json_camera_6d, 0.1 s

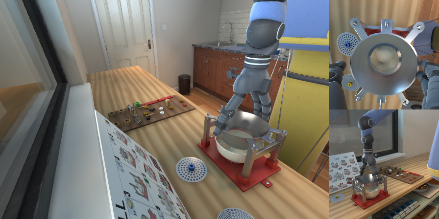R 251 41 506, 3 88 48, 90 -23 37, 152, tips 0 -100 172, 15 94 176, -15 94 176. Base. Camera 455, -6 -87 -49
{"arm": {"position": [0.251, 0.041, 0.506], "rotation": [-0.434, -0.418, 0.798, 0.900, -0.235, 0.367], "gripper": 0.152, "thumb": [0.000, -0.100, 0.172], "index": [0.015, 0.094, 0.176], "middle": [-0.015, 0.094, 0.176]}, "base": [0.000, 0.000, 0.000]}

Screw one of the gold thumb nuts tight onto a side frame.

{"arm": {"position": [0.250, 0.024, 0.496], "rotation": [-0.434, -0.419, 0.798, 0.900, -0.235, 0.366], "gripper": 0.152, "thumb": [0.000, -0.104, 0.169], "index": [0.015, 0.103, 0.170], "middle": [-0.015, 0.103, 0.170]}, "base": [0.000, 0.000, 0.000]}
